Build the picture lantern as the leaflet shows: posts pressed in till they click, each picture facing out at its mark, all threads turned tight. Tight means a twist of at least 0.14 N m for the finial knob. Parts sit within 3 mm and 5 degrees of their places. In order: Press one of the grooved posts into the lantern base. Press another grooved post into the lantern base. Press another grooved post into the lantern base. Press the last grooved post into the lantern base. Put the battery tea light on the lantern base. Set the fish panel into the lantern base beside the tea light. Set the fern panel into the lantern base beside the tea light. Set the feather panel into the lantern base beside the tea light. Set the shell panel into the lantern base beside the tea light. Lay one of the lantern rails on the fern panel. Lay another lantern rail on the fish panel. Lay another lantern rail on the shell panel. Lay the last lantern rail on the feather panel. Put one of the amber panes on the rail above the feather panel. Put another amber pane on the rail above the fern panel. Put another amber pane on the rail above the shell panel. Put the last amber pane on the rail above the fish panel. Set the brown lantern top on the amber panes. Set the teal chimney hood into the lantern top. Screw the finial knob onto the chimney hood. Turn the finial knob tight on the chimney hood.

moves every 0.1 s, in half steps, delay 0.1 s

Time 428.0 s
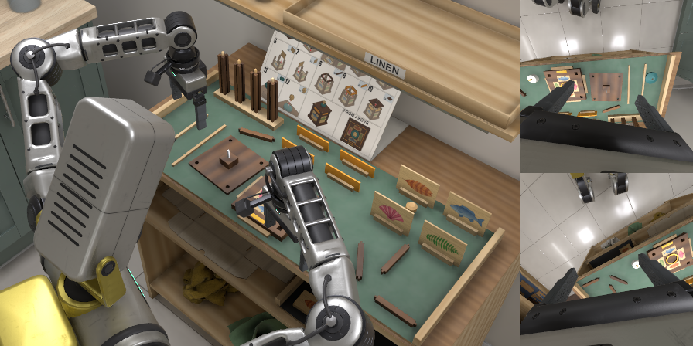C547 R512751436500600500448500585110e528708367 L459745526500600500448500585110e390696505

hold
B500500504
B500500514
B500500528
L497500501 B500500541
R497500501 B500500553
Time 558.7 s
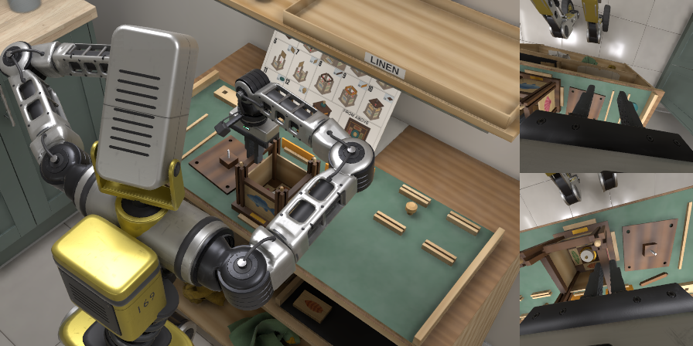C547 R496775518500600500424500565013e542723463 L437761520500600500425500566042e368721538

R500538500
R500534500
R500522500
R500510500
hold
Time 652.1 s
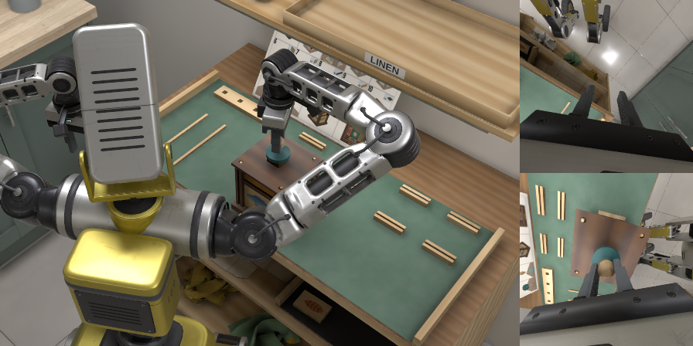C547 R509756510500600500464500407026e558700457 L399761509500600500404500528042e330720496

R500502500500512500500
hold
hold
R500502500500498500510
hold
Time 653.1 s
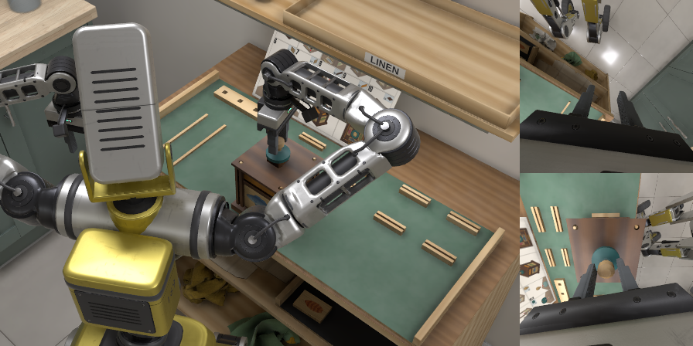C547 R509757510500600500459500409036e557699457 L399761509500600500404500528042e330720496

R500500500500384500500e506516506
R500500500500384500500
R500500500500384500500
R501500503500384500500
R500500500500384500500e504512506
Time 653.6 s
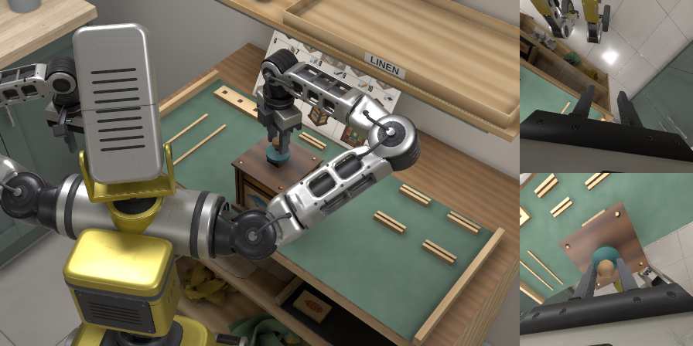C547 R509757510500600500560500420036e560704459 L399761509500600500404500528042e330720496

R500500500500384500500
R500500500500384500500
R500500500500384500500
R500500500500384500500e503512503
R500500500500384500500
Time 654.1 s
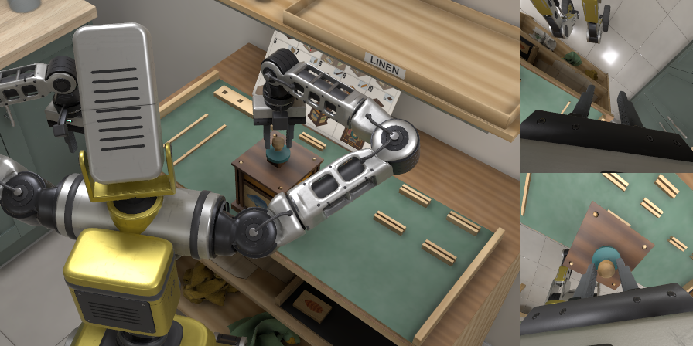C547 R509756510500600500599500516036e561709461 L399761510500600500404500528042e330720496

R500500500500384500500
R500500500500382500500e503510505
R500500500500382500500
R500500500500384500500
R500500500500384500500
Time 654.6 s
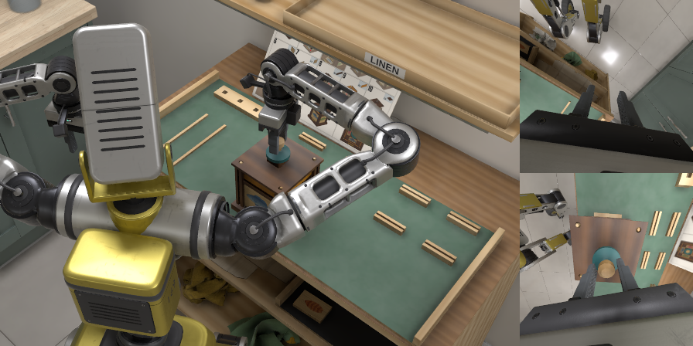C547 R509756510500600500531500595036e562712462 L399761509500600500404500528042e330720496

R500500500500384500500e501510504
R500500500500384500500
R500500500500384500500
R500500500500384500500e500510506
R500500500498384499500
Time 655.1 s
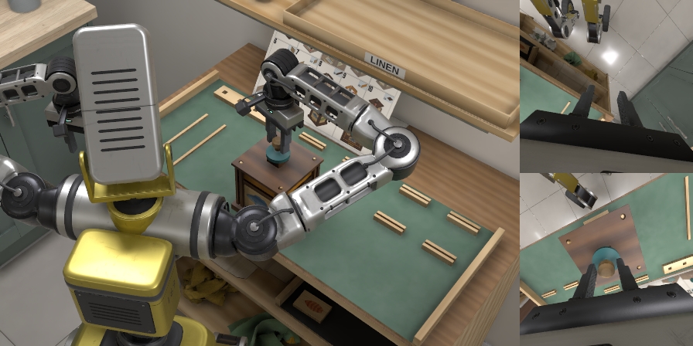C547 R509756510500600500430500572036e562716464 L399761509500600500404500528042e330721496

R500500500498384499500
R500500500500384500500e501510504
R500500500500384500500
R500500500500410500463
R500500500500456500500
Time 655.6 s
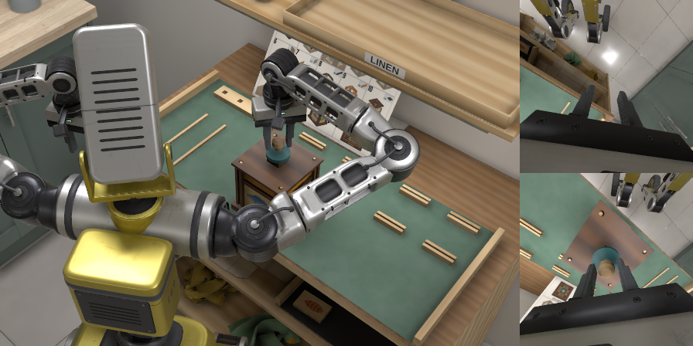C547 R509756510500600500404500474036e563719465 L399761509500600500404500528042e330721496

R500500500500488500500
hold
R500500500500526500500
R500500500500572500500e500488494
R500500500500606500500
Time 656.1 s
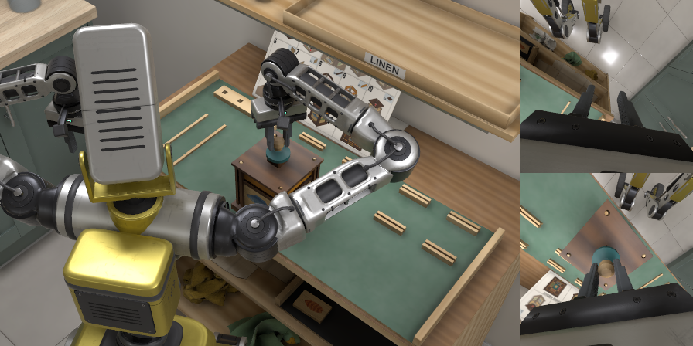C547 R509756510500600500403500477026e563720466 L399761510500600500404500528042e330721496

R500502500500616500500
R500502500500616500500e500488494
R500502500500616500500
R500502500500616500500
R500502500500616500500e498486493
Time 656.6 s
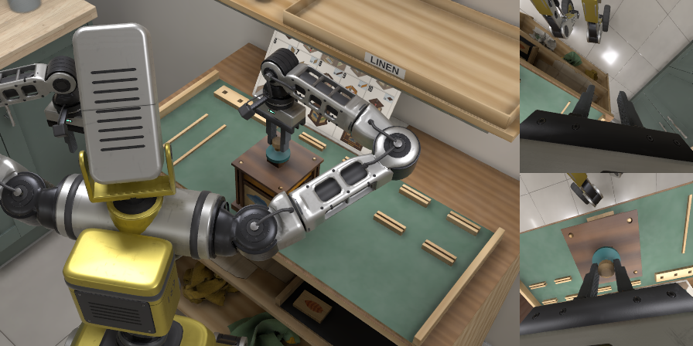C547 R509756510500600500433500575026e562716464 L399761509500600500404500528042e330720496

R500502500500616500500
R500502500500616500500
R500502500500616500500e497486495
R500502500500616500500
R500502500500618500500
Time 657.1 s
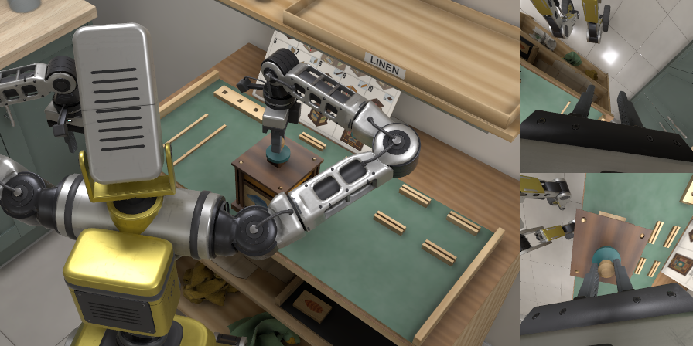C547 R509756510500600500535500594026e562713462 L399761510500600500404500528042e330720496

R500502500500618500500e496486494
R500502500500616500500
R500502500500616500500
R500502500500616500500e496484494
R500502500500616500500
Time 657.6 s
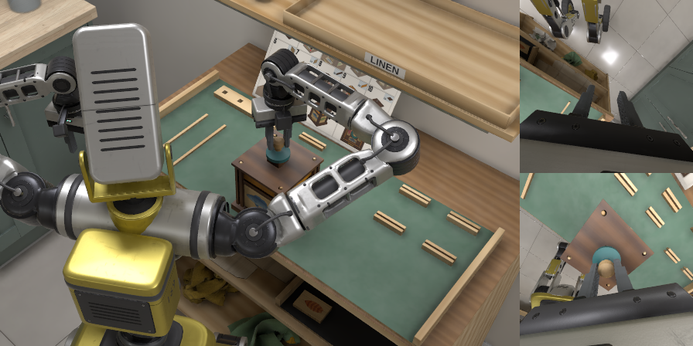C547 R509756510500600500599500512026e561710461 L399761509500600500404500528042e330721496

R500502500500616500500
R500502500500616500500e494482494
R500502500500616500500
R500502500500618500500
R500502500500618500500e492482493
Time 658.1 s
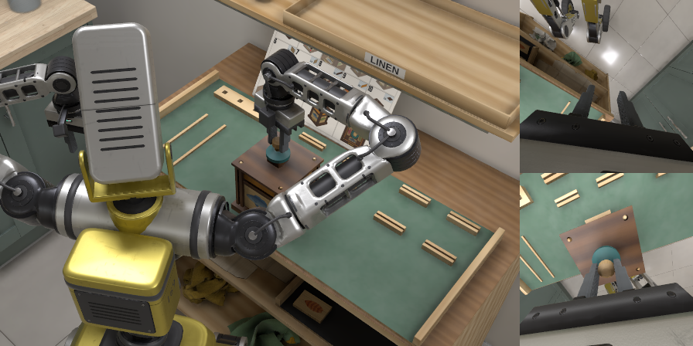C547 R509757510500600500558500418027e560705459 L399761509500600500404500528042e330720496

R500502500500618500500
R500502500500618500500
R502500501500618500500e490478492
R500500500500592500500
R500500500500546500500
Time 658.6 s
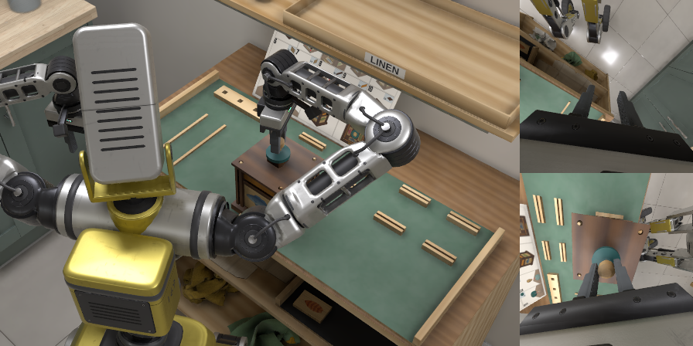C547 R509757510500600500457500410027e558700457 L399761510500600500404500528042e330720496

R500500500500514500500
hold
hold
R500500500500502500518
hold
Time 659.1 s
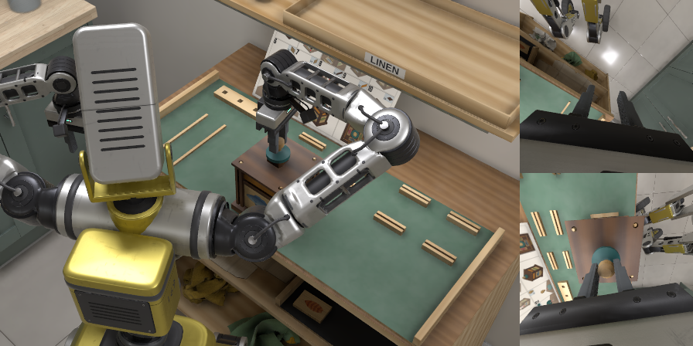C547 R509757510500600500447500415026e557699457 L399761510500600500404500528042e330720496

hold
hold
R500486500
R500462500
R503450499
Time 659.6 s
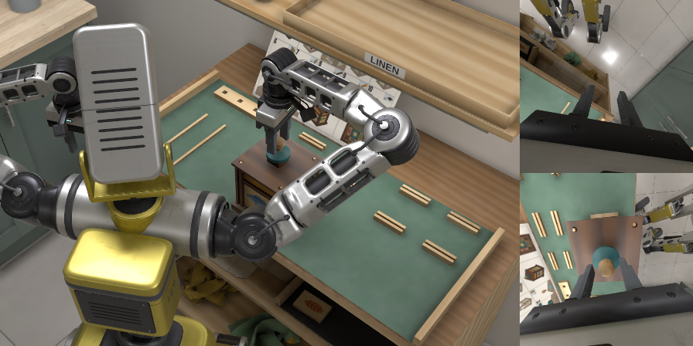C547 R509755510500600500446500416044e557698457 L399761510500600500404500528042e330720496

R503452497
R518464491
R541478478
R571492462
R597502448
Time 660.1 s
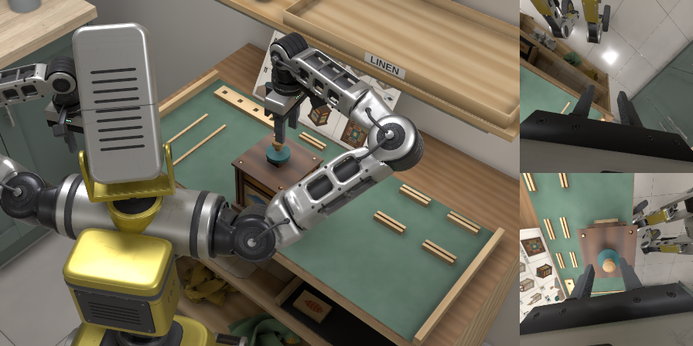C547 R515745507500600500446500416044e558698452 L399761510500600500404500528042e330720496

R603506443e545568422
R595508447e536574434
R576506460e527568456
R554506471
R531504483
